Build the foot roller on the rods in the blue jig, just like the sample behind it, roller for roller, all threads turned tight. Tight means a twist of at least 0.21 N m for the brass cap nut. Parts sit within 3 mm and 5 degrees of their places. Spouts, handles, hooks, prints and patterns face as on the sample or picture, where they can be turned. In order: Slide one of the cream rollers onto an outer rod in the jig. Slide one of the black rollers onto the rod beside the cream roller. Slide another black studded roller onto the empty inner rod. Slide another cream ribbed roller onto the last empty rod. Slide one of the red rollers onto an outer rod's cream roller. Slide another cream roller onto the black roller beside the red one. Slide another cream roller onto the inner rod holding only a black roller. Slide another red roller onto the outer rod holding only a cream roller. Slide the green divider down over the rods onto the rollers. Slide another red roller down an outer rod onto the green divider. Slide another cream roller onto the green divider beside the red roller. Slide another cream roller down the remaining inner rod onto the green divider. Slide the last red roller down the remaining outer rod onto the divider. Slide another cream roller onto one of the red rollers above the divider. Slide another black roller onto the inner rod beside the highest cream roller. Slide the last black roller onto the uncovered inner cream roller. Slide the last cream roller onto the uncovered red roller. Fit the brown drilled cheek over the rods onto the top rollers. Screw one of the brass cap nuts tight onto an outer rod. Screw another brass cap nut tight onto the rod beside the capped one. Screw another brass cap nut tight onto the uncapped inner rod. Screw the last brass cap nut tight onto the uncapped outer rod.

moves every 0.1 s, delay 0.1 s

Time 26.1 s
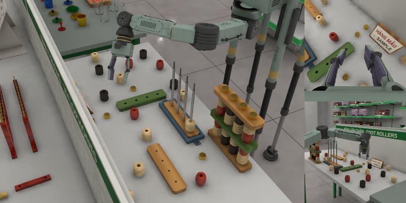C540 R457726556484577438403501526053e545674554

R470517498
R480512498500500501500
R488508498
hold
R499501498
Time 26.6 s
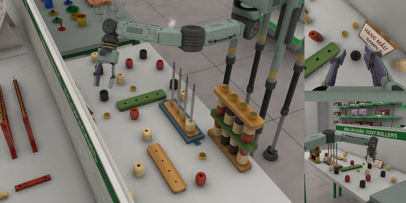C540 R445733556484577438403500525053e538679560

hold
hold
R500501500
hold
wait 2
R500506500
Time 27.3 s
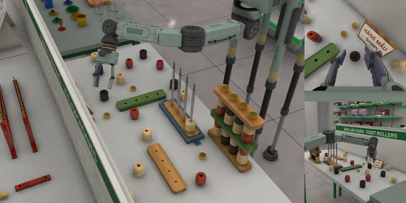C540 R445733555484577438403500525053e538679559

R500513500
R501521500
R501523500
R501519499
R500513500500500500460e500503500
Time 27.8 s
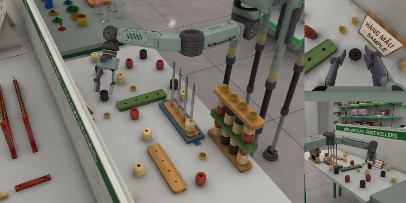C540 R445742555484577438403500525053e538684559

R500505500500500500460
R500501500500500500460
R500500500500500500460
R500500500500500500461
hold
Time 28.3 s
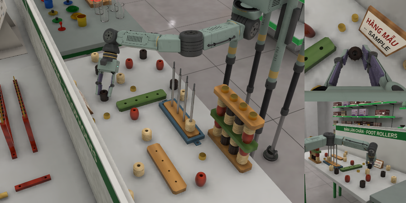C540 R445744555484577438403500525038e538684559

hold
hold
R500499500
R500492500
R502483498500501500500
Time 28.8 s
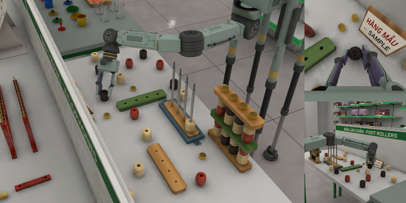C540 R445743555484577438403500525037e538684559

R511472494500504500500
R521465490500507500500
R530461485500510500500e541472471
R536462482501512500500e550471469
R540463480501514499500
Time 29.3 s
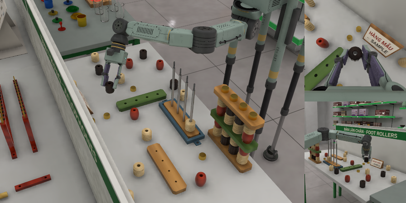C540 R455727550476576440407500537037e548675551

R540464480500514499500
R541463479500514499500
R541463480500514500500e558499478
R541462479500514500500e559506480
R540465479500513500500e557502487
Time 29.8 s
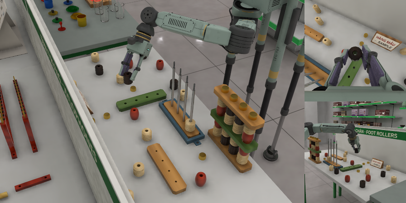C540 R478705539460576449421500562037e586667535

R541464478500513499500e559498492
R542465479500514499500e557501496
R542466478500514500500e556505499
R543468477500513500500e553509501
R545471477501513500500e550512503
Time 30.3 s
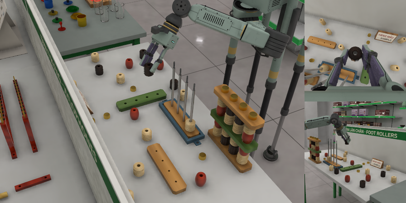C540 R498689529450576459437500577037e610667532

R547474477501512500500
R548479477500511500500
R546485478500510500500
R540492480500508499500e531516507
R532498484500505499500e525512507
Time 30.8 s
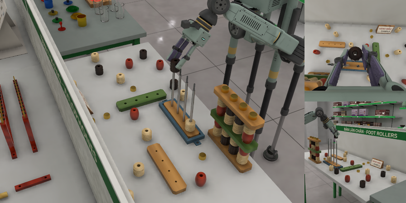C540 R523677517442576470454500589037e634676535

R523502489500503500500
R515503493
R507502497
hold
hold
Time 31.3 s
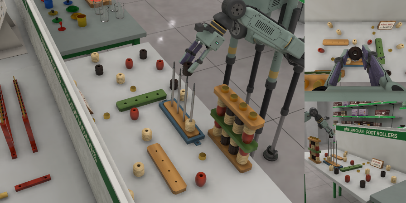C540 R532678513442576473458500591037e642681537

hold
hold
R500507500
R501515500
R501522500
R500525500e507513502
